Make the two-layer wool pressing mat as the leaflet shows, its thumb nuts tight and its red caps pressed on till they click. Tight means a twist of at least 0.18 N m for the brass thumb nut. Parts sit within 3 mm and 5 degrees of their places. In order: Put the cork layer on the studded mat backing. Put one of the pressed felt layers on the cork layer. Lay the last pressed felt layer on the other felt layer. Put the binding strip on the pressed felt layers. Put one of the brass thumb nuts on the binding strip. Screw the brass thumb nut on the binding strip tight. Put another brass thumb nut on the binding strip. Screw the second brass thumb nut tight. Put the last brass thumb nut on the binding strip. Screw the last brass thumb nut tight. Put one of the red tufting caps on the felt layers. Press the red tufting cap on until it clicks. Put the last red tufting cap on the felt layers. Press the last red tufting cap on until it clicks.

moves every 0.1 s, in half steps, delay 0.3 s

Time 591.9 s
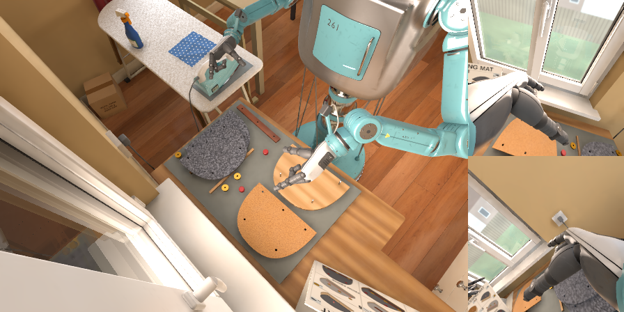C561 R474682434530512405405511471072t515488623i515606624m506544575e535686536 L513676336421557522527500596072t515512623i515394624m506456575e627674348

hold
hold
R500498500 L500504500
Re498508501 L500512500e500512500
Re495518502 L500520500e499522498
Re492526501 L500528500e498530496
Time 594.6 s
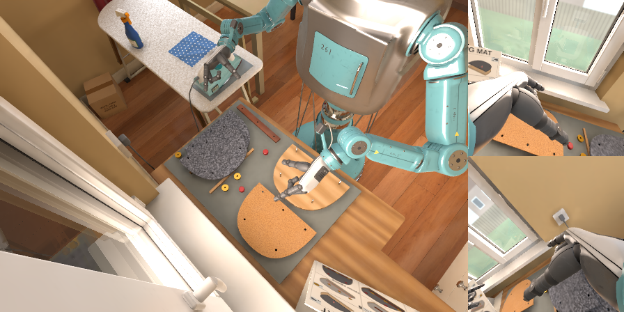C561 R468687421530525408404509472072t515488623i515606624m506544575e515708525 L514696336421557522527500596072t515512623i515394624m506456575e627695346

R470520434525504517500
R480514456517502512500
R490508478510502507500
hold
hold
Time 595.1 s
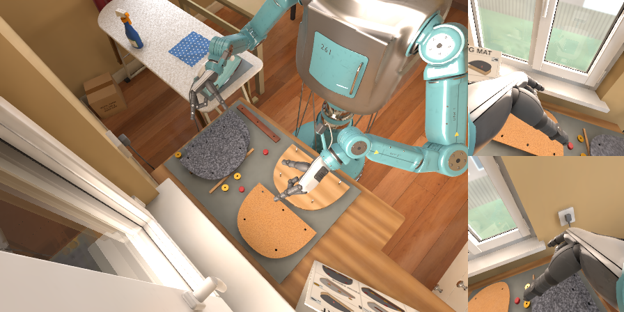C561 R456695399522554418403502475072t515488623i515606624m506544575e496708502 L513696335421557522527500596072t515512623i515394624m506456575e627695346

hold
hold
R500498500e498506496 L500498500e498504496
Re492514493 Le495510494
Re487520491 L500498500e492518488
Re481524491 Le491522484
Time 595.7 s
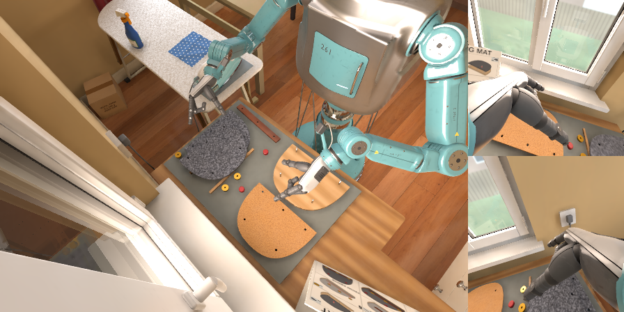C561 R455697397520558421403500476072t515488623i515606624m506544575e495707499 L514696335421557522527500596072t515512623i515394624m506456575e627695346

R500498500e477526488 L500498500e487524482
Re476528485 Le485528481
Re476530485 Le485528481
Re473528484 Le482528480
Re474526485 Le483526481
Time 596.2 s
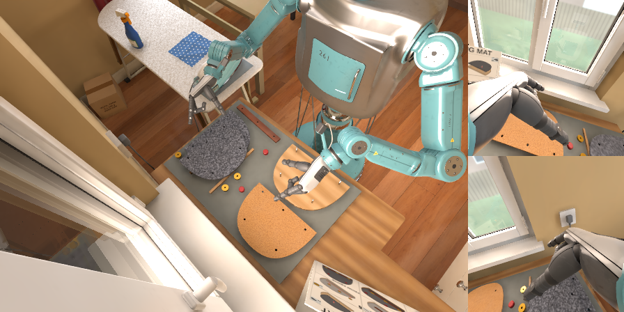C561 R455696397520558421403500476072t515488623i515606624m506544575e491713496 L514696336421557522527500596072t515512623i515394624m506456575e625700343

R500502500e476524486 L500500500e484524483
Re481520487 L500500500e486520484
Re484516490 L500502500e489516490
R499502498 L500502500e493510494
R500502500 Le498504496
